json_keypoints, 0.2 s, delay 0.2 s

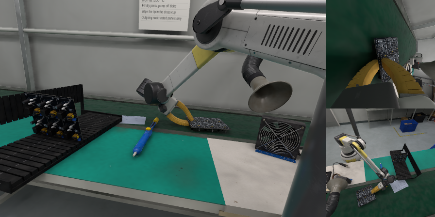R 661 259 13, 20 -80 -57, 14 -55 82, 5. Camera -120 290 282, 96 13 -26, 15 -99 6
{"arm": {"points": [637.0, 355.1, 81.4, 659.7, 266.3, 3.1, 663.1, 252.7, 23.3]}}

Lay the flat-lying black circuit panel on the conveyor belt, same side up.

{"arm": {"points": [637.5, 354.5, 81.6, 658.7, 269.7, -2.7, 664.0, 249.2, 27.3]}}
